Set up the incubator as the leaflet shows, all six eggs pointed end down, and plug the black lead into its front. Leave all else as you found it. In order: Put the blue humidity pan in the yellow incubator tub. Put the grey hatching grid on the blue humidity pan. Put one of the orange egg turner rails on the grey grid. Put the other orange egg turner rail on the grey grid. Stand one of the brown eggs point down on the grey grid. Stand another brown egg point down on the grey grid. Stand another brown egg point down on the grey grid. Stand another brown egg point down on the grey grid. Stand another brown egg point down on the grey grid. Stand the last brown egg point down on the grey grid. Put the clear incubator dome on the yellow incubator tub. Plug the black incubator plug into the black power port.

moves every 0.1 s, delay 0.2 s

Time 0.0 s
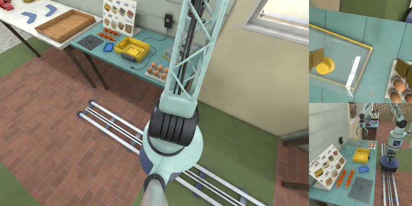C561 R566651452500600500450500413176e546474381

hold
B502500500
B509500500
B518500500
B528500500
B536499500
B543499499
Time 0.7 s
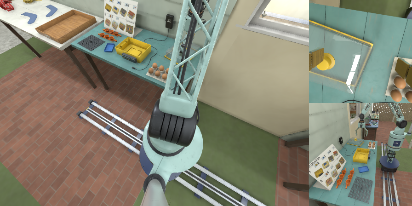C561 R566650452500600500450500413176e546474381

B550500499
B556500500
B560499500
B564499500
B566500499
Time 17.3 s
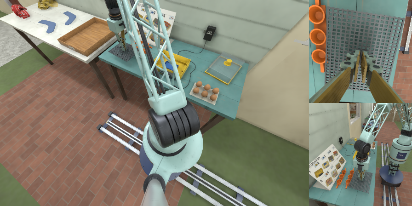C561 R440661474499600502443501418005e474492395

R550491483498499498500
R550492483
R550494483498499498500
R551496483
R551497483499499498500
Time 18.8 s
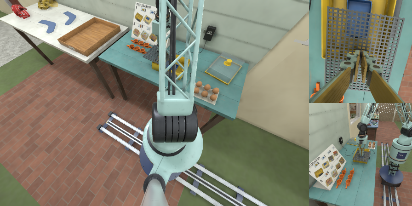C561 R520654446498600501449500414005e522471381

R535508488
R522510493
R510507497
hold
hold
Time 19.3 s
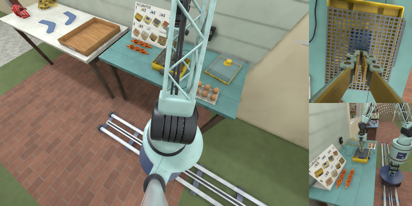C561 R538658440499600500449500414005e531471381

hold
R500507500500499500500
R500514501
R501520501
R500521500
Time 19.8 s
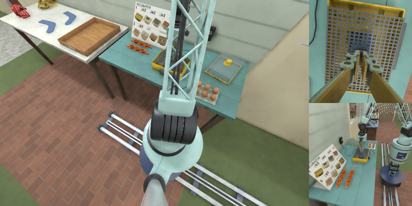C561 R539660440500600500450500413005e531473384

R500520500
R500518500
R500514500
R500510500
R500506500
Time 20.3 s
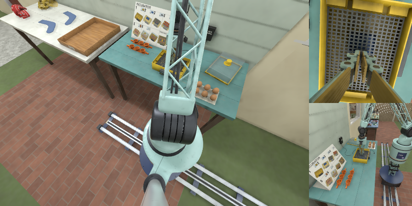C561 R539670440500600500450500413005e532480391

hold
hold
hold
R500501500500500500514
hold
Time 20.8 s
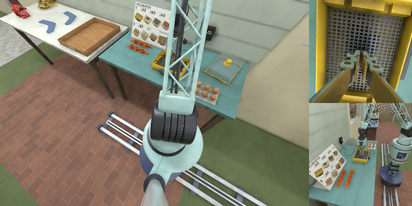C561 R539673440500600500450500413005e532481392

hold
hold
R500494500
R500485500
R499472501
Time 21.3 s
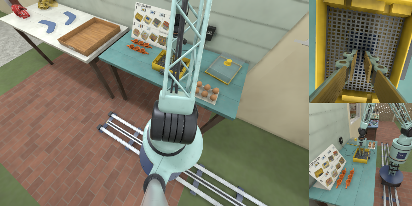C561 R539672440500600500450500413020e532480391

R496460503
R487458510
R475467518
R465484527499500500529
R459497531
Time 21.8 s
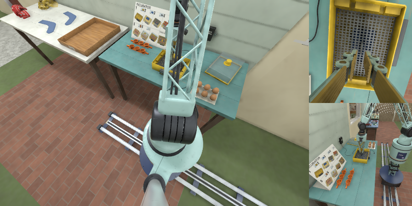C561 R533654444500600501450501413020e527470380

R457505532
R457508533
R457508533
R456507533
R456508533
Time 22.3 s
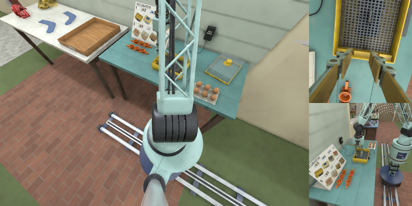C561 R511655461502600499450500413049e513477389

R456508532
R456508533
R456508533
R457508532
R457509533
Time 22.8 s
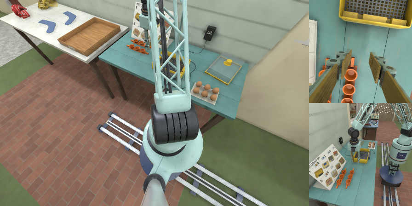C561 R488658478502600499450500413049e500488399

R456509533
R456509533
R457510532502501501500
R458511531
R464512527
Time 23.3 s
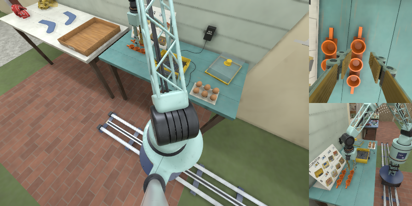C561 R466662495502600498449499414049e486503408

R474512520
R485509512
R494505505
hold
hold
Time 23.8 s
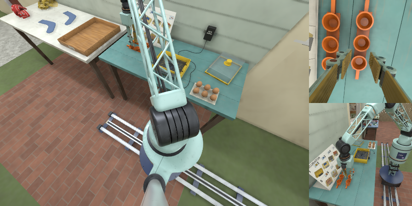C561 R454667504502600499449500414049e479513413

hold
R500506500
R501512500
R501519500
R500522500
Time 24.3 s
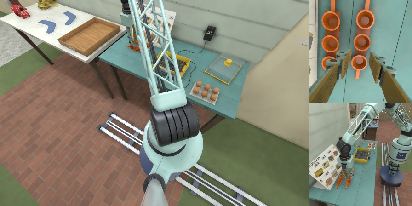C561 R454669504501600500449500414049e480513414

R500520500
R500515500
R500507500
hold
hold
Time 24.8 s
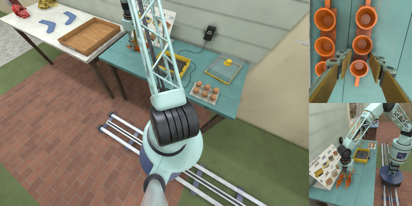C561 R454678504501600500449500414049e479518417

R500499500500499501480
hold
R500500500500500500500
hold
hold
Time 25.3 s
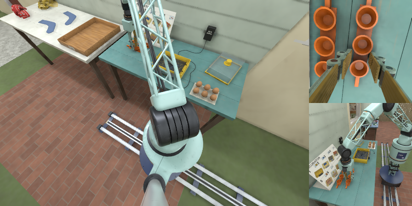C561 R454678504500600500450500413037e479518417

hold
hold
R501500500500500500490
hold
hold
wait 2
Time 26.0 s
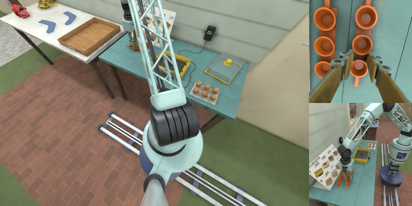C561 R454678504500600500450500414036e479518417

hold
R500491499
R503481497
R510468490
R519464482
R528467473
R533474469
R535481466
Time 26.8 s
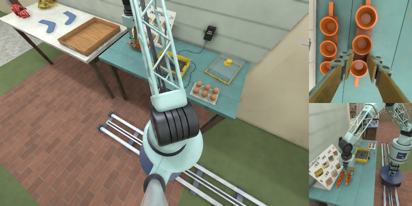C561 R460665499500600502450501414036e485503408

R537485464
R538490463
R538493464
R539496463
R539497463
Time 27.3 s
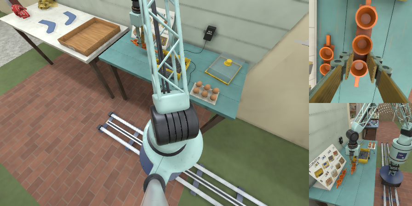C561 R479656480499600502450501414036e497486396

R539498463
R538499463
R538499463
R539499463
R539499463
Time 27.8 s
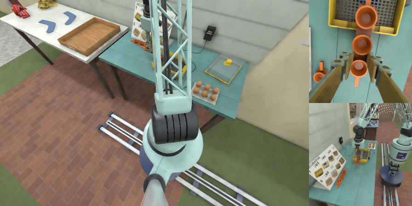C561 R499655461499600502450501414036e509476387

R538501463
R538502464
R536503466
R528504473
R518505482
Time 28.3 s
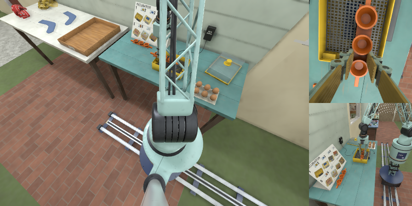C561 R520655441499600502450501413036e521469379

R509504492
R503502498
hold
hold
R499505500
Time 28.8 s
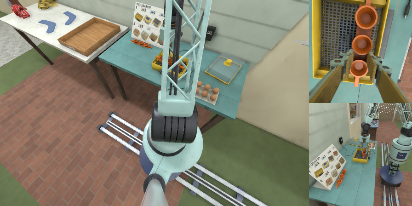C561 R527657434500600500450500414036e524469378

R499511500
R499517501
R500518501
R500517500
R500514499
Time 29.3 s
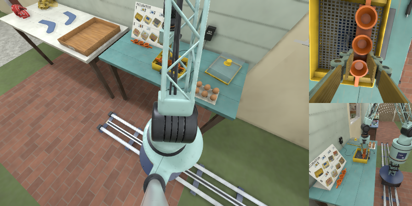C561 R526662435500600500450500414036e523472383

R500511500
R500509500
hold
R500502500
hold
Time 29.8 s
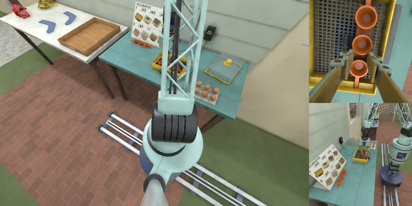C561 R526669435500600500450500414036e524476387

hold
R500500499500499500510
hold
hold
R500500500
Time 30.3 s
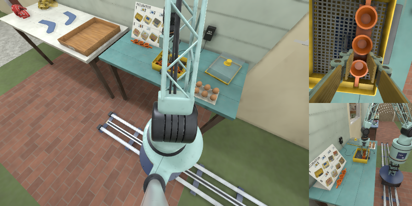C561 R526669435500600500450500413036e524476387

R500499501
R500490500
R499479501
R496465505
R492458512
